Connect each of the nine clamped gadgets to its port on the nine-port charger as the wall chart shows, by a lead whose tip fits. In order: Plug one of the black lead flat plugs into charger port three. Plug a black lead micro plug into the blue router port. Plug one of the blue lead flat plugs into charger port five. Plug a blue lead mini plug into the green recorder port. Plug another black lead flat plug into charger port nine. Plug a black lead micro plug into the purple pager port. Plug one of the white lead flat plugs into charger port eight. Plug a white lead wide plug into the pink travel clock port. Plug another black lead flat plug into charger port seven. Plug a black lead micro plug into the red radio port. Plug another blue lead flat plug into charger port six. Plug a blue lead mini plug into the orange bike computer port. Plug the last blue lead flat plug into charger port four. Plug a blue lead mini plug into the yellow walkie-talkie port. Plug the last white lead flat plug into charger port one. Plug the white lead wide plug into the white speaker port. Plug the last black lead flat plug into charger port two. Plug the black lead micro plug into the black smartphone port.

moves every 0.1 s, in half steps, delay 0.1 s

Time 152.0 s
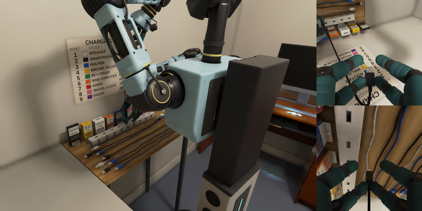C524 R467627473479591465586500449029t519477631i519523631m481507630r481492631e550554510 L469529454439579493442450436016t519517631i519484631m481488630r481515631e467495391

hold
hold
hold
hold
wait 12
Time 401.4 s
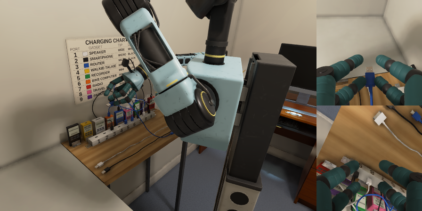C524 R509613505491600501489500401028t519478631i519522631m481522631r481478631e587554523 L462571413430556456441489580017t519517631i519484631m481488630r481516631e484501373

R435530421499480518500 L471378535513512499500e512480460
R437532407498480520500 L468382539513512498500e512484472
R446532397498480520500 L469390541511512499500
R454532393498480522500 L471400542511512499500
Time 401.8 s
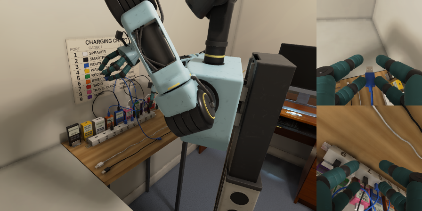C524 R499617494482598499499499400028t519478631i519522631m481522631r481478631e577555527 L457549419428561466447484583017t519517631i519484631m481488630r481516631e486496365

R456532392498478522500 L475414543
R459532390498478522500 L476426541
R464532388498480520500 L478436539501502502500
R472530390497482518500 L479444536e515504535
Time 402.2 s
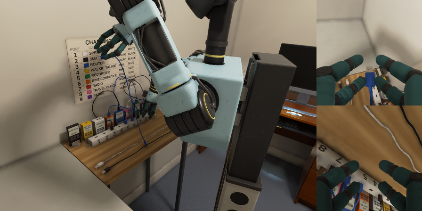C524 R490623476471596496511499401028t519478631i519522631m481522631r481478631e562558528 L452533427428563472451481585017t519517631i519484631m481488630r481516631e488496366

R483524399497484516500e418526487 L482452532e515504535
R496518413498488514500 L483456529e515506535
R504512430499490510500 L486462525
R507508446498494506500 L489468522
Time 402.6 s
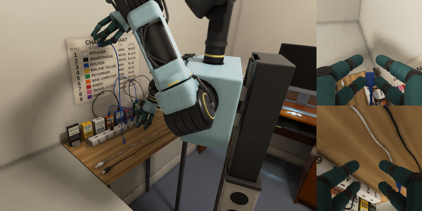C524 R486628459463592492521500402028t519478631i519522631m481522631r481478631e547563526 L449524434427563473451480585017t519517631i519484631m481488630r481516631e490496372

R506504466499496504500 L492480514
hold
hold
hold
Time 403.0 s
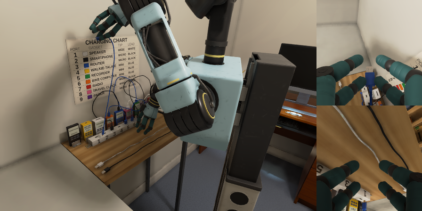C524 R486629453460591491523500403028t519478631i519522631m481522631r481478631e542566524 L447520437427563473451480585017t519517631i519484631m481488630r481516631e492498376

hold
hold
hold
hold
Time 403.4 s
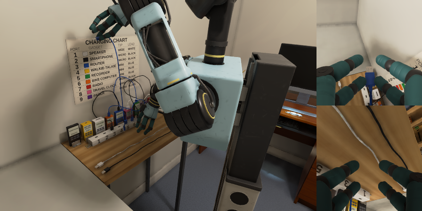C524 R486629452460591491524500403028t519478631i519522631m481522631r481478631e542566524 L447520437427562473451480585017t519517631i519484631m481488630r481516631e492498376

hold
hold
hold
hold
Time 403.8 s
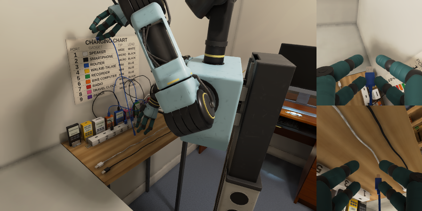C524 R486629452460591491524500403028t519478631i519522631m481522631r481478631e542566524 L447520437427562473452480585017t519517631i519484631m481488630r481516631e492498376

hold
hold
hold
hold
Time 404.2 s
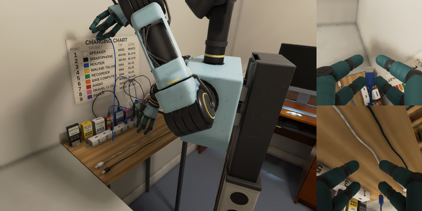C524 R486629452460591491524500403028t519478631i519522631m481522631r481478631e542566524 L447520437427562473452480585017t519517631i519484631m481488630r481516631e492498376

hold
hold
hold
hold
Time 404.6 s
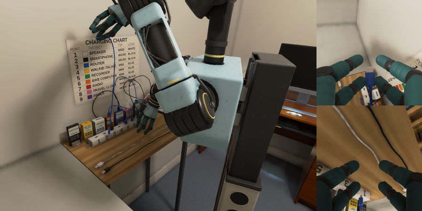C524 R486629452460591491524500403028t519478631i519522631m481522631r481478631e542566524 L447520437427562473452480585017t519517631i519484631m481488630r481516631e492498376

hold
hold
hold
hold
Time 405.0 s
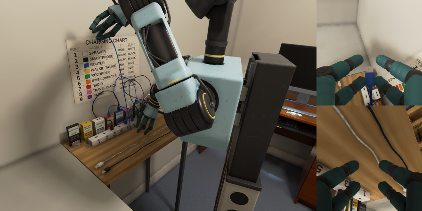C524 R486629452460591491524500403028t519478631i519522631m481522631r481478631e542566524 L447520437427562473452480585017t519517631i519484631m481488630r481516631e492498376

hold
hold
hold
hold
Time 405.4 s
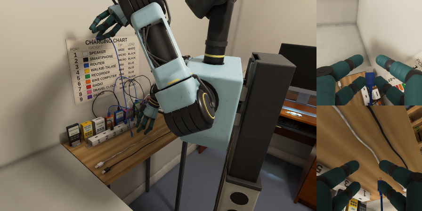C524 R486629452460591491524500403028t519478631i519522631m481522631r481478631e542566524 L447520437427562473452480585017t519517631i519484631m481488630r481516631e492498376

hold
hold
hold
hold
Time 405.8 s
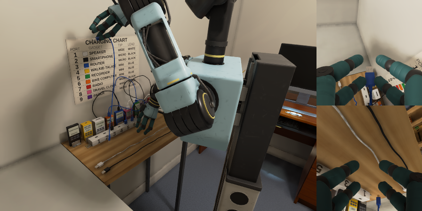C524 R486629452460591491524500403028t519478631i519522631m481522631r481478631e542566524 L447520437427562473452480585017t519517631i519484631m481488630r481516631e492498376

hold
hold
hold
hold
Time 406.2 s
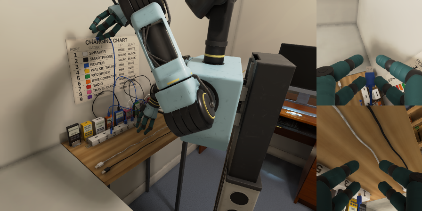C524 R486629452460591491524500403028t519478631i519522631m481522631r481478631e542566524 L447520437427562473452480585017t519517631i519484631m481488630r481516631e492498376

hold
hold
hold
hold
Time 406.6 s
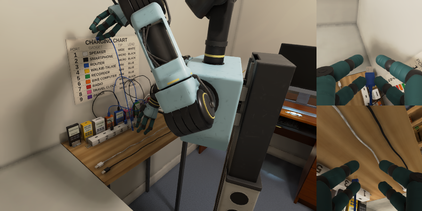C524 R486629452460591491524500403028t519478631i519522631m481522631r481478631e542566524 L447520437427562473452480585017t519517631i519484631m481488630r481516631e492498376

hold
hold
hold
hold
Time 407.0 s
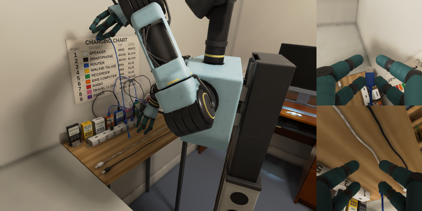C524 R486629452460591491524500403028t519478631i519522631m481522631r481478631e542566524 L447520437427562473452480585017t519517631i519484631m481488630r481516631e492498376

hold
hold
hold
hold
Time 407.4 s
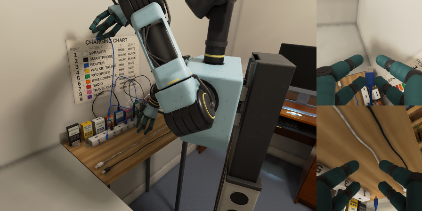C524 R486629452460591491524500403028t519478631i519522631m481522631r481478631e542566524 L447520437427562473452480585017t519517631i519484631m481488630r481516631e492498376

hold
hold
hold
hold
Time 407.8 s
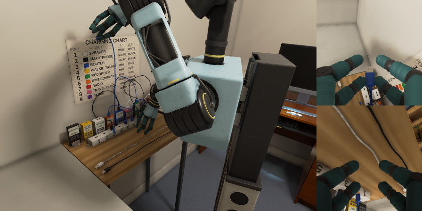C524 R486629452460591491524500403028t519478631i519522631m481522631r481478631e542566524 L447520437427562473452480585017t519517631i519484631m481488630r481516631e492498376

hold
hold
hold
hold
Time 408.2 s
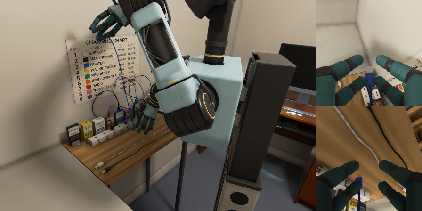C524 R486629452460591491524500403028t519478631i519522631m481522631r481478631e542566524 L447520437427562473452480585017t519517631i519484631m481488630r481516631e492498376

hold
hold
hold
hold
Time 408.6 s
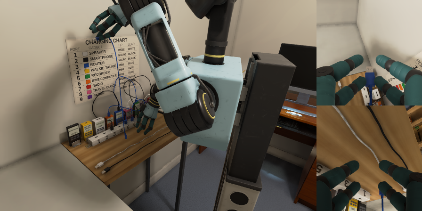C524 R486629452460591491524500403028t519478631i519522631m481522631r481478631e542566524 L447520437427562473452480585017t519517631i519484631m481488630r481516631e492498376

hold
hold
hold
hold
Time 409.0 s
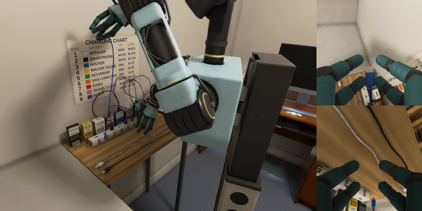C524 R486629452460591491524500403028t519478631i519522631m481522631r481478631e542566524 L447520437427562473452480585017t519517631i519484631m481488630r481516631e492498376

hold
hold
hold
hold
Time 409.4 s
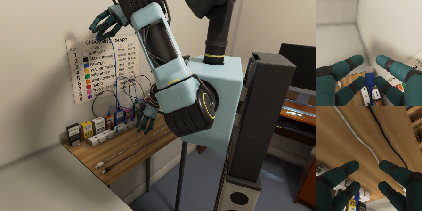C524 R486629452460591491524500403028t519478631i519522631m481522631r481478631e542566524 L447520437427562473452480585017t519517631i519484631m481488630r481516631e492498376

hold
hold
hold
hold
